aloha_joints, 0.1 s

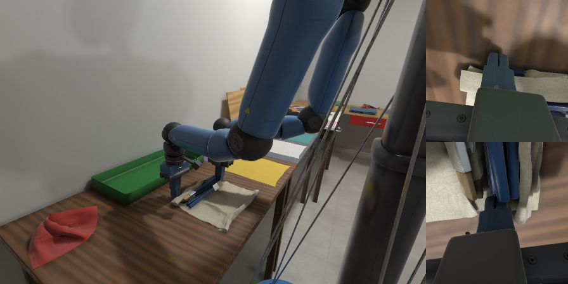R joints -20 0 86 -1 -85 -71, 412 -100 14, 1 -1 -100, 100 1 1, 2. L joints -16 10 74 0 -85 12, 475 102 21, -1 0 -100, -7 -100 0, 0. Torso joints 776. Base. Camera -2 626 456, 50 -80 -32, -84 -54 4
[-0.279, 0.181, 1.297, 0.002, -1.488, 0.209, 0.00, -0.343, 0.000, 1.494, -0.010, -1.489, -1.235, 0.02, 0.776, 0.000, 0.000, 0.000]

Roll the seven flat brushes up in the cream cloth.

[-0.280, 0.174, 1.312, 0.002, -1.492, 0.210, 0.06, -0.342, 0.001, 1.495, -0.010, -1.493, -1.236, 0.06, 0.776, 0.000, 0.000, 0.000]
